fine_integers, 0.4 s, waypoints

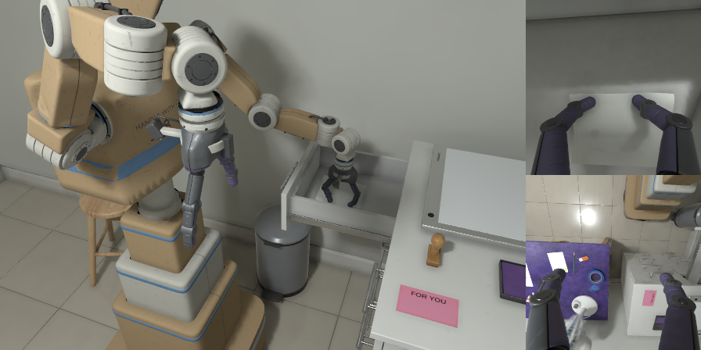R 405 -368 1247, 0 0 -100, 0 100 0, 126, tips 0 -74 146, 0 74 147. L 479 318 733, 0 0 -100, -100 1 0, 50, tips 0 34 146, 0 -32 146. Camera 677 -818 1691, -31 74 -60, 93 37 -3
40540,-36823,124706,-23,-31406,1,12610,0,-7438,14612,0,7363,14674,47905,31768,73259,-22023,22332,7,4958,0,3382,14591,0,-3236,14630

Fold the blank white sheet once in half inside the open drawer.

40676,-36775,124647,-22,-31403,9,12610,0,-7436,14613,0,7360,14675,47643,31814,74078,-22039,22340,25,4997,0,3372,14617,0,-3374,14618
